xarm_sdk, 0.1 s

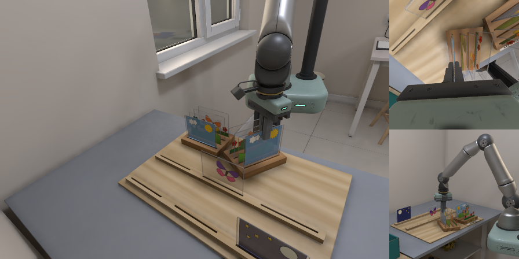R 488 -16 133, 0 0 -100, -77 -63 0, 2. Base. Camera 1019 -27 493, -79 -29 -54, -29 95 -9
arm.set_servo_cartesian([487.7, -15.8, 132.8, 179.9, -0.1, -50.6])
arm.set_gripper_position(19)
base.move(0.0, 0.0, 0.0)

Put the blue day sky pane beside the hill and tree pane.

arm.set_servo_cartesian([487.7, -15.8, 125.7, 179.9, -0.1, -50.6])
arm.set_gripper_position(4)
